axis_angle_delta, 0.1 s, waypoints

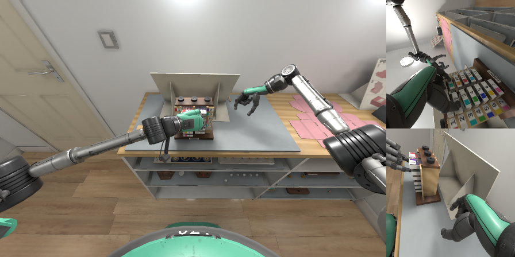R 589 -241 143, -26 23 -94, 65 76 1, 35, tips 15 12 124, 15 81 125, 7 44 74, -10 40 66, -21 39 60. L 494 -1 169, 87 -2 -50, 2 100 0, 38, tips 16 -10 124, 15 -84 125, 6 -44 74, -10 -40 66, -21 -39 60. Base. Head 0 45. Camera 99 0 543, 68 0 -74, 0 -100 0

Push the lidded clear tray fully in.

right position: 0.0 0.0 0.0; rotation: -0.13 -0.80 0.59 0.4; gripper: 3.5; thumb: 0.1 0.0 0.0; index: 0.0 0.0 0.0; middle: 0.0 0.0 -0.1; ring: 0.0 -0.1 -0.1; little: 0.0 0.0 0.0
left position: -0.1 0.0 0.0; rotation: -0.30 0.91 -0.29 0.6; gripper: 3.9; thumb: -0.1 0.0 0.0; index: 0.0 0.0 0.0; middle: 0.0 0.0 0.1; ring: 0.0 0.0 0.0; little: 0.0 0.0 0.0
base: 0.0 0.0 0.0
head: -0.2 0.0
